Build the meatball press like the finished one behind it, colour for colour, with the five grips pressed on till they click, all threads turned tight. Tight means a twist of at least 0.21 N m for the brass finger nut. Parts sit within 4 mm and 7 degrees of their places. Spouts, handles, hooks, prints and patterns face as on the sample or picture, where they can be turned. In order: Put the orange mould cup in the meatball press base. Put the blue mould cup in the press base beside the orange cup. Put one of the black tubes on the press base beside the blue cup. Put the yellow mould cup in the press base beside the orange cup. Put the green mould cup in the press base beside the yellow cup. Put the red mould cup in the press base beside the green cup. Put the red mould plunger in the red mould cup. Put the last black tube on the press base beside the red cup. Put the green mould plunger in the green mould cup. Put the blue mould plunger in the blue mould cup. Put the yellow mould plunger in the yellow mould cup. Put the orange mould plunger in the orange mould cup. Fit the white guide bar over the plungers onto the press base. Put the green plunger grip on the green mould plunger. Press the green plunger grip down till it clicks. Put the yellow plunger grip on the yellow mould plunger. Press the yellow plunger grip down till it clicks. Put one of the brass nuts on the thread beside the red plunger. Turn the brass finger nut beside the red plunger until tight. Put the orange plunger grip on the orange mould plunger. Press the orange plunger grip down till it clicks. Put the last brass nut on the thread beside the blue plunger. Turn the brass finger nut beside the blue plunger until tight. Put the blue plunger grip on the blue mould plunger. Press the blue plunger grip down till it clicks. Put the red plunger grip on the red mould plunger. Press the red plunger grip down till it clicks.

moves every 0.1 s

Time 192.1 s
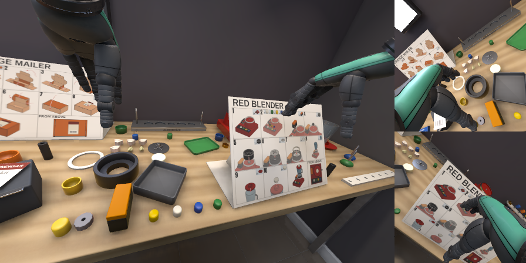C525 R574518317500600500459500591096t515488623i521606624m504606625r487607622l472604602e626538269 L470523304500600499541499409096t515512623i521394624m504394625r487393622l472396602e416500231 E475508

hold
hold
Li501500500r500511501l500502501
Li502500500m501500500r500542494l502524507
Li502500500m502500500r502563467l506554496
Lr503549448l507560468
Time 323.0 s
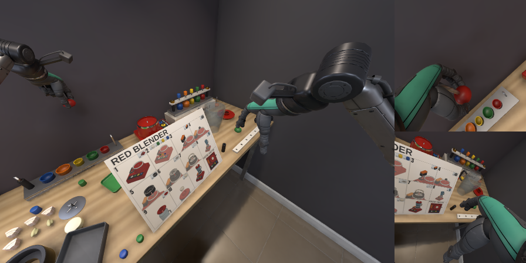C539 R544563319500600500474500597096t515488623i523606624m506606625r490540566l479539560e614564268 L374566370500600500553500415035t515479624i523429625m506428625r490457556l478458551e394549271 E500536

L499537500
L498546501
L498553500
L499554501
L499553501501500500500
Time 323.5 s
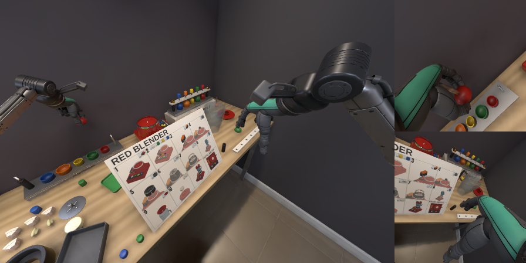C539 R544563319500600500474500597096t515488623i523606624m506606625r490540566l479539560e615564268 L373590370500600500553500415035t515479624i523429625m506429625r490457556l478458551e393558267 E500536

L499553501
L498554500t500491499i500505499m500503500
L498554500
L499552500501500499500e505514498
L499547501t500490498m500504499e506511500
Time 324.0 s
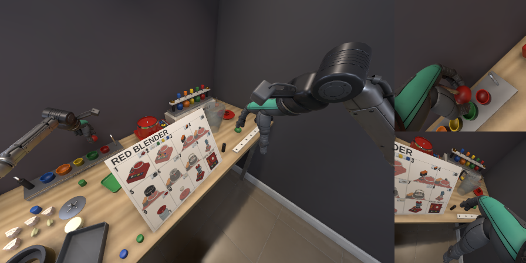C539 R544563319500600500474500597096t515488623i523606624m506606625r490540566l479539560e615564268 L372616370501600501553501415035t515479625i524429625m506428626r490457556l478458551e395566265 E500536

L499538500t500489498i499506499
L500527500t500488497m500505498
L500514500
Lt501492499i499505499m500504499
hold
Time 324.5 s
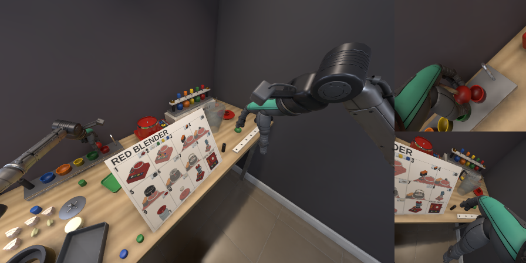C539 R544563319500600500474500597096t515488623i523606624m506606625r490540566l479539560e615564268 L372626371501600501553501415035t514479624i523429625m506428626r490457556l478458551e397569265 E500536

hold
hold
L505504504
L511509509499500501500
L512512509
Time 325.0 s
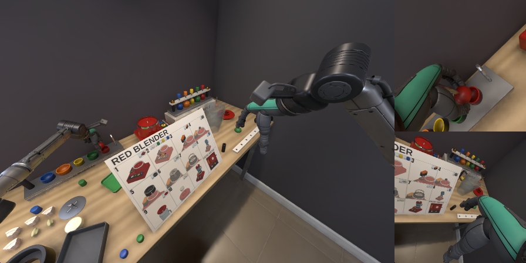C539 R545563320500600500474500597096t515488623i523606624m506606625r490540566l479539560e615564268 L374628372500600501553501415035t514479625i523429625m506428626r490457556l478458551e399570267 E500536

L508511506
L503508502
hold
hold
hold
hold
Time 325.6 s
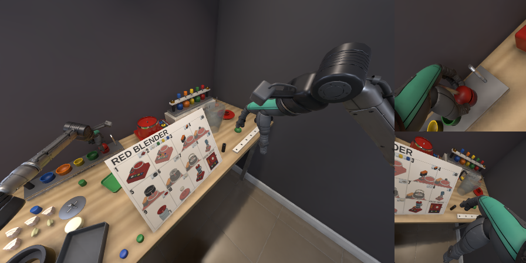C539 R544563320500600500474500597096t515488623i523606624m506606625r490540566l479539560e615564268 L376631374500600501553501415035t514479625i523429625m506428626r490457556l478458551e401571269 E500536

L500501500499500500500
L500502500
L500503500
L500503500
L500503500
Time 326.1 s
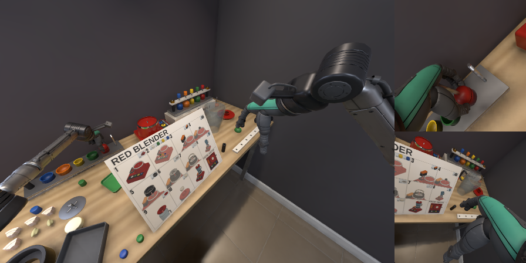C539 R544563319500600500474500597096t515488623i523606624m506606625r490540566l479539560e615564268 L376632374500600500553500415035t514479625i523429625m506428626r490457556l478458551e402571270 E500536

L500503500
L500502500
hold
hold
L500500500t501494499i500503499m500503499
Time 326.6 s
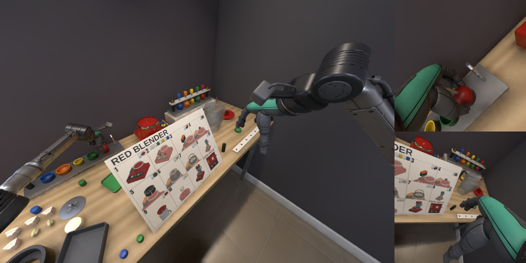C539 R544563319500600500474500597096t515488623i523606624m506606625r490540566l479539560e615564268 L376633374500600500553500415035t514479625i523429625m506428626r490457556l478458551e402571270 E500536

Lt500498500i500501500m500501500
Lt500501500i500499500m500499500
Lt500501500i500499500m500498500
Lt500502500i500498500m500498500
Lt500502500i500497500m500497500
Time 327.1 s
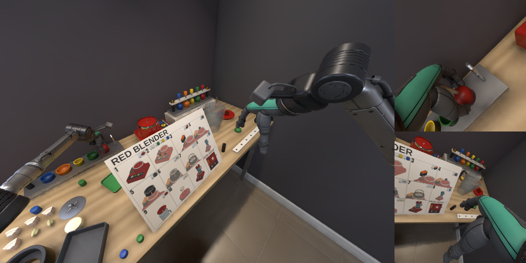C539 R544563319500600500474500597096t515488623i523606624m506606625r490540566l479539560e615564268 L376633374500600500553500415039t514481625i524427625m506426626r490457556l478458551e402571270 E500536

Lt500505500i500494500m500495500r500501501l500501501
Lt500508500i500492500m500492500r500500503
Lr500500504l501501503
Lt501503499r500501503l501502506
Lr500503504
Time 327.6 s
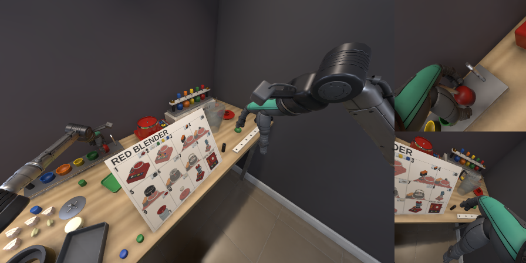C539 R544563319500600500474500597096t515488623i523606624m506606625r490540566l479539560e615564268 L376633374500600500553500415055t515488624i524418625m506418626r490458561l478460556e402571270 E500536

Lr500502504l500500503
L500498500r500501505l500500502
L500490500r500500502
L500480500r500500502
L500472499l501500501
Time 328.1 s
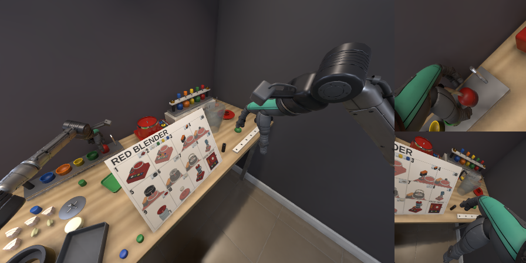C539 R544563319500600500474500597096t515488623i523606624m506606625r490540566l479539560e615564268 L376628374500600500553500415055t515488624i524418625m506418626r490460566l478461559e401570270 E500536

L500468499
L500467499
L500467500
L500472500
L501478500
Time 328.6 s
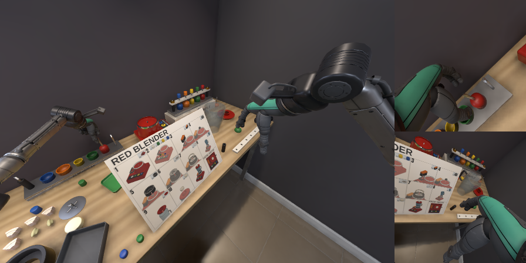C539 R544563319500600500474500597096t515488623i523606624m506606625r490540566l479539560e615564268 L376613374500600500553500415055t515488624i524418625m506418626r490460566l479460560e397566268 E500536

L500488500
hold
hold
hold
L509492500500501500500
L520483499500503500500
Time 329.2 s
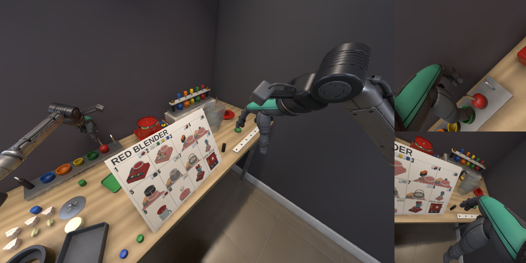C539 R545563319500600500474500597096t515488623i523606624m506606625r490540566l479539560e615564268 L377610374500600500553500415055t515488624i524418625m506418626r490460566l479460560e397565268 E500536

L531473499500505500500
L538467499500507500500e496493499
L543463500500507499500e498492502
L544462499500507499500e500492505
L544463499500508500500
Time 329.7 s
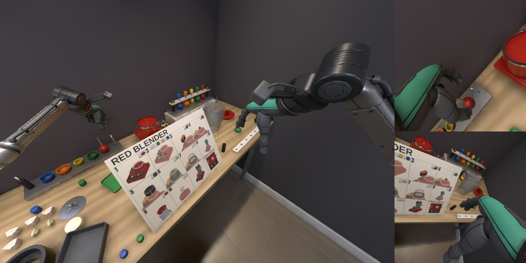C539 R544563319500600500474500597096t515488623i523606624m506606625r490540566l479539560e615564268 L395595374500600500544500410055t515488624i524418625m506418626r490460566l479460560e396563269 E500536

L544462500500508500500
L544463500500508500500
L545463499499508499500
L544463499499508500500
L544462500500508500500
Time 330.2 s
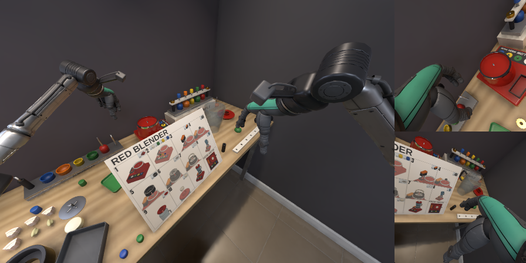C539 R544563319500600500474500597096t515488623i523606624m506606625r490540566l479539560e615564268 L417576374500600500531500405055t515488624i524418625m506418626r490460566l479460560e400559275 E500536

L544462500500507500500
L544463499500507499500
L543464499500507499500
L540466499500507500500
L532472500500506500500
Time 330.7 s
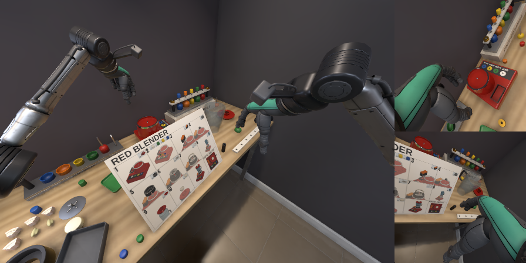C539 R544563319500600500474500597096t515488623i523606624m506606625r490540566l479539560e615564268 L439558373500600500519500402055t515488624i524418625m506418626r490460566l479460560e409553285 E500536

L523480500500504500500e510488509
L511490500
L503496499500501500500
hold
hold
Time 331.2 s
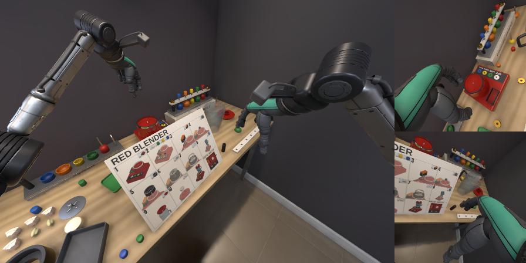C539 R544563319500600500474500597096t515488623i523606624m506606625r490540566l479539560e615564268 L445553373500600500515500401055t515488624i524418625m506418626r490460566l479460560e412550287 E500536

L500500500
B501496500
B504485499
B508469499
B512454498
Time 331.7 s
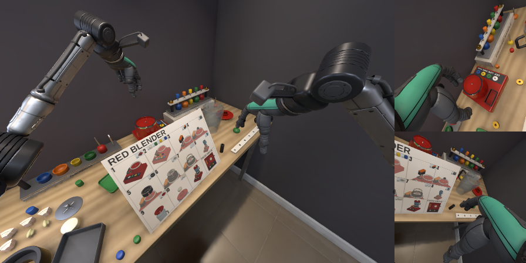C539 R545563320501600500474500597096t515488623i523606624m506606625r490540566l479539560e619564269 L445553373501600500515500401055t515488624i524418625m506418626r490460566l479460560e416550288 E500536

B514447498
B514448497
B512457498
B508472498
hold
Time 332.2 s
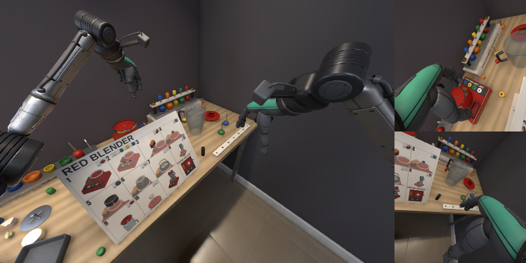C539 R544563319499600500474500597096t515488623i523606624m506606625r490540566l479539560e612564267 L445553373499600500515500401055t515488624i524418625m506418626r490460566l479460560e409550287 E500536

hold
hold
hold
hold
hold
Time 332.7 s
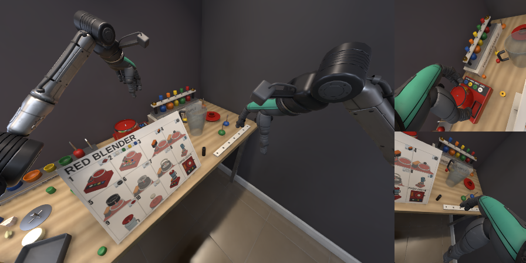C539 R545563319500600500474500597096t515488623i523606624m506606625r490540566l479539560e615564268 L445553373500600500515500401055t515488624i524418625m506418626r490460566l479460560e412550287 E500536

hold
hold
hold
hold
R509499498500503500500e510492492 L512500500500502500500t500498500i500501500m500502499
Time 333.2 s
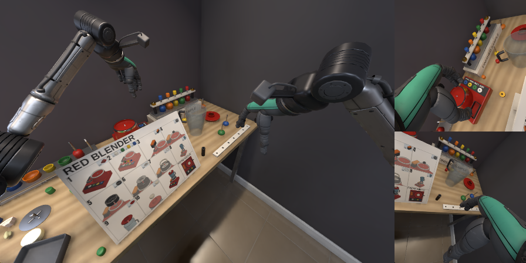C539 R545563319500600500474500597096t515488623i523606624m506606625r490540566l479539560e615564268 L445553373500600500515500401055t515488624i524418625m506418626r490460566l479460560e412550287 E500536

R520498496500506500500e519485483 L526500500500504500500t500495500i500507500m500506499
R532497493500509500500e524482473 L541499499500507500500i500505500
R538496492500511500500e526484466 L549499498500508500500t500495500i500505500m500505500
R540496491500513500500 L555499498500510500500t500496500i500505500m500504500
R538496492500512500500 L556500498500510500500t500496500m500504500
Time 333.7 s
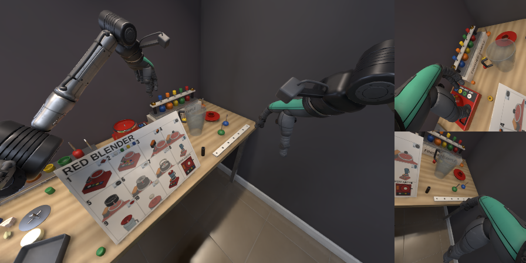C539 R559561316500600500490500599096t515488623i523606624m506606625r490540566l479539560e625556254 L464553373500600500504500400042t515482624i524426625m506425625r490460566l479460560e420549292 E500536

R530497493500510500500 L556500499500510500500t500497500m500503500
R521497495500507500500 L555500499500509500500t500500501m500501500
R511498498 L556500499500510500500t500495500i500503500m500502500r500500499l500500499
L556500499500510500500t500501500i501500500m500499500r500499500l500501500
L556500499501510500500t500495499i500502500m500502500r500500499l500500499
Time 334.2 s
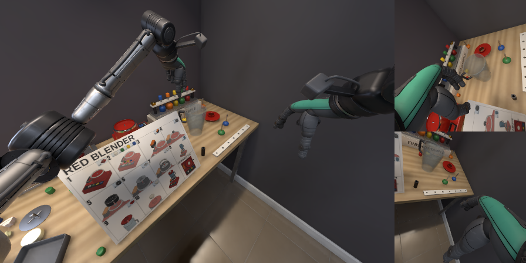C539 R569560314500600500500500600096t515488623i523606624m506606625r490540566l479539560e631549244 L492553372500600500487500401034t515478624i524430625m506428625r490460566l479461559e436547297 E500536

L554504499501509500500t499500500i500499500m500500501r500500501l500500501
R500500499 L546516499500508500500
R500500499 L536531499500506500500t500501500e516510500
L520546500500504499500e502521497
L507552500m500500499
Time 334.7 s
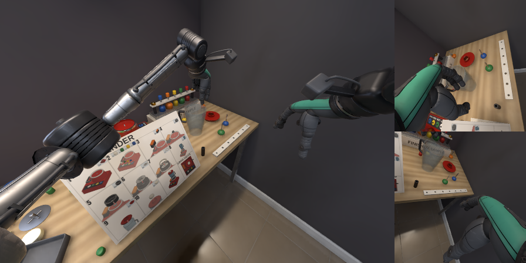C539 R569560314500600500500500600096t515488623i523606624m506606625r490540566l479539560e630549244 L512564372499600500475500403034t515478624i524429625m506428626r490460567l479461560e447550298 E500536

L499556501l500500499
L499556500
L500556500
L500556500
L500556501
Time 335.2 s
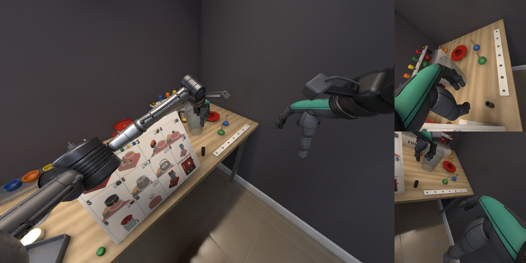C539 R569560314500600500500500600096t515488623i523606624m506606625r490540566l479539560e631549243 L513589372500600500474500403034t515478624i524429625m506428625r490460567l478461559e444564294 E500536

L499556500e498520491
L499553500e499518492
L499550500e501516492
L500541500
L501528500
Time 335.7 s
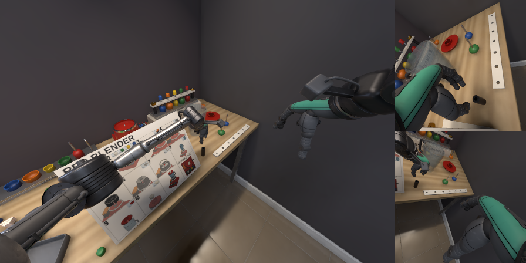C539 R569561314500600500500500600096t515488623i523606624m506606625r490540566l479539560e631549243 L512618372500600500474500403034t515478624i524429625m506428625r490460567l478461559e444574290 E500536

L501514500
hold
hold
hold
hold
L501509498
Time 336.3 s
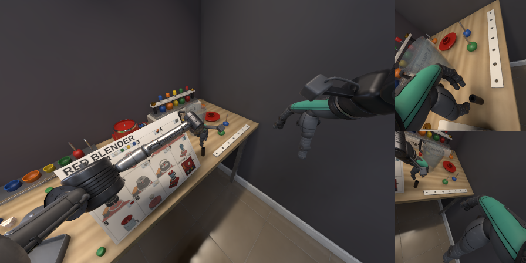C539 R569561314500600500500500600096t515488623i523606624m506606625r490540566l479539560e631549243 L513621372500600500474500403034t515478624i524429625m506428625r490460567l478461559e445575289 E500536

L502518497500499500500
L502525496
L501523498
L500522499
L500518500
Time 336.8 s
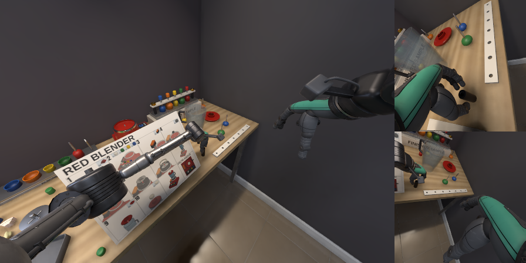C539 R569561314500600500500500600096t515488623i523606624m506606625r490540566l479539560e631549243 L513633371500600500475500403034t515478624i524429625m506428625r490460567l478461559e447578287 E500536

L500511500
hold
hold
Lt500498500i500503500m500502500
Lt500493500i500508500m500508500
Lt500489500i500511500m500511500
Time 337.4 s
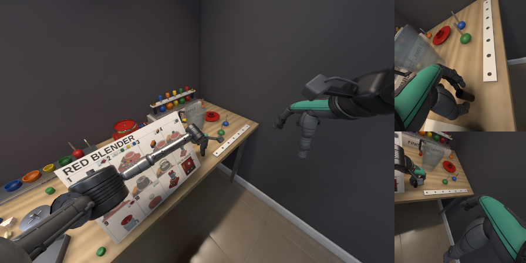C539 R569561314500600500500500600096t515488623i523606624m506606625r490540566l479539560e631549243 L513635371500600500475500403029t515475624i524432625m506431625r490460567l478461559e448579287 E500536

Lt500490500i500505500m500510500
Lt500497500i500505500m500505500
Lt500501500i500502500m500500499r500500499
Lt500497499i499504499m500501499r500500498
Lt501491497i499504498m500503498r500500497l501500497
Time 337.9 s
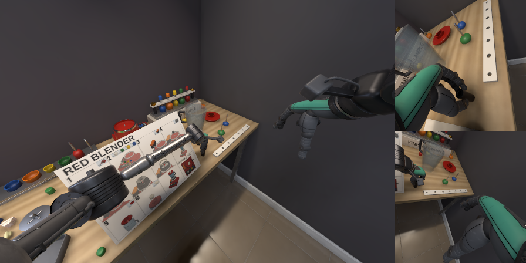C539 R569561314500600500500500600096t515488623i523606624m506606625r490540566l479539560e631549243 L513634371500600500475500403016t515470624i524440626m506438625r490460566l478461559e448579287 E500536

L500499500t501493498i499502499m500503499r500500497
L500493500t501493498i500503499m500504499r500500497
L500485500r500500497l501500498
L500477500r500500497l501500498
L500473500r500500497l500500498
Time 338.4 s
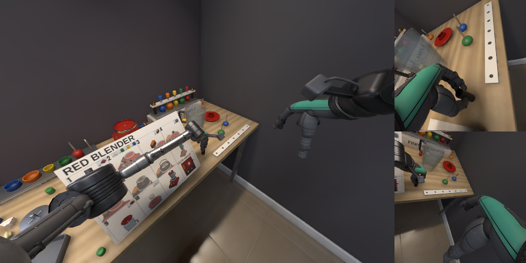C539 R569561314500600500500500600096t515488623i523606624m506606625r490540566l479539560e631549243 L513631371500600500475500403014t515468624i524440625m507439625r490460561l479461556e447578287 E500536

L500473500r500500497l500500498
L500477499
L500486499r500499498l500499498
hold
hold
